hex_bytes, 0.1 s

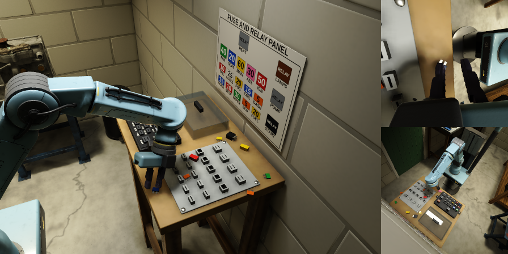R -93 626 524, -20 84 -50, -75 -45 -47, 25. Base. Camera 1509, 0 63 78, 100 0 0

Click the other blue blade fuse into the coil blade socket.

7EB80B7F67967F5609A84800800800
